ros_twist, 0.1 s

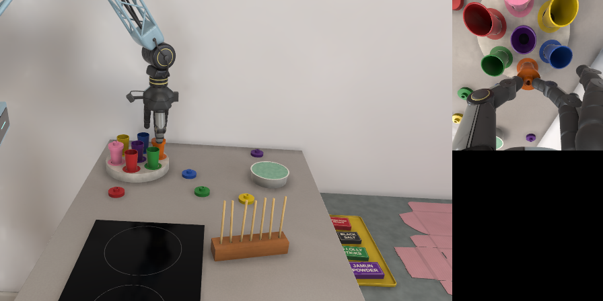R 613 283 119, 0 3 -100, 1 100 3, 15, tips 0 -20 176, 30 95 176, 0 18 177, -30 95 176. Camera 452 -1009 687, 27 86 -43, 96 -27 7

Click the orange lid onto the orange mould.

twist: {linear: {x: -0.003, y: -0.002, z: 0.017}, angular: {x: 0.00, y: 0.00, z: 0.00}}
gripper: {position: 0.000}
thumb: {thumb_x: 0.000, thumb_y: 0.000, thumb_z: 0.000}
index: {index_x: 0.000, index_y: 0.000, index_z: 0.000}
middle: {middle_x: 0.000, middle_y: 0.000, middle_z: 0.000}
ring: {ring_x: 0.000, ring_y: 0.000, ring_z: 0.000}
